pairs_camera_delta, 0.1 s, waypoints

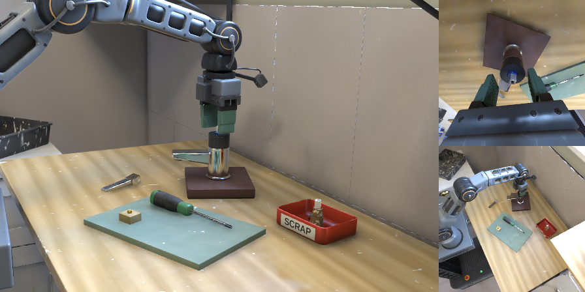R -4 -47 1193, -3 97 25, 55 23 -80, 56. Camera 1244, 2 -97 -25

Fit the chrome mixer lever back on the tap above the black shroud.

position x=-125 y=-17 z=+3 rotation rx=+4.4 ry=-4.8 rz=-6.1 grip=-15
